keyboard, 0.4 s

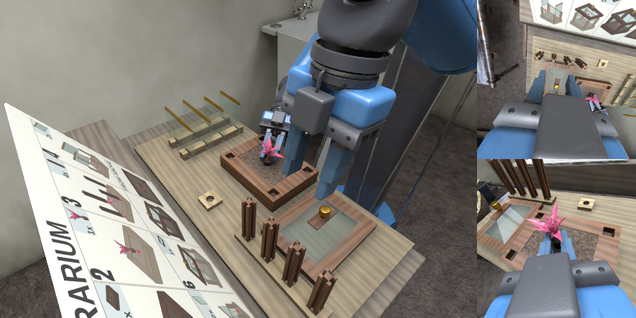R 71 465 529, -33 42 -84, -93 0 37, 19. L 84 239 237, -12 99 -9, -62 0 78, 42. Base. Camera 540, -1 67 75, 100 2 0

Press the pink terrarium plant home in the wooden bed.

R> z26
